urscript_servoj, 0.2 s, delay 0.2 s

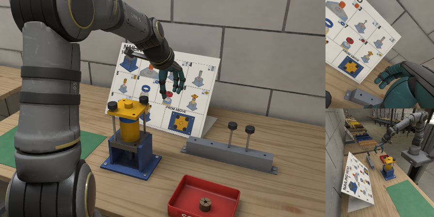R joints -24 16 -23 101 -15 32 35, 556 11 241, -1 1 -100, 94 -34 -1, 41, tips 12 12 104, 20 66 105, 6 66 106. Torso joints 570. Base. Camera -177 -264 605, 82 33 -47, 38 -92 0
servoj([-0.4275, 0.2814, -0.3964, 1.7578, -0.2620, 0.5517, 0.6066])
rq_move(126)
set_thumb([0.012, 0.012, 0.104])
set_index([0.020, 0.066, 0.105])
set_middle([0.006, 0.066, 0.106])
set_torso([0.570])
set_base([0.000, 0.000, 0.0000])

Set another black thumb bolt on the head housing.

servoj([0.3535, 0.5385, 0.1119, 1.5326, 0.3438, 0.4907, -0.6243])
set_thumb([0.013, 0.012, 0.104])
set_base([0.000, 0.000, -0.0001])
